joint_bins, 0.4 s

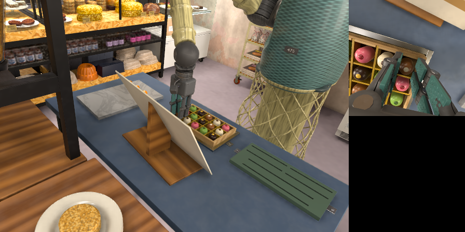R joints 124 31 32 106 -66 -48 57, 724 -210 45, 0 1 -100, -12 -99 -1, 28. Torso joints 660. Camera 1456 272 586, -69 -48 -54, -61 78 10

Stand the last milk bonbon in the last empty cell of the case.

144 136 131 133 135 114 122 64 128
